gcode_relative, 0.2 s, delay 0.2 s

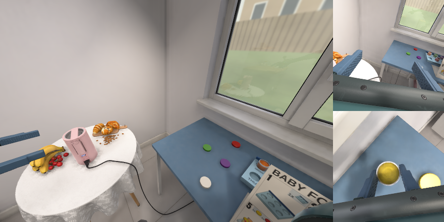R 66 -852 844, -7 -47 -88, -99 16 0, 47. L 417 322 1135, 62 -76 -19, -78 -63 -1, 110. Base. Camera 118 -16 1387, 84 -16 -51, -18 -98 0

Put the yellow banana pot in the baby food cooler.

T1 G91 G1 X13.5 Y15.5 Z8.8 A-0.2 B-0.3 C8.1 S37.0
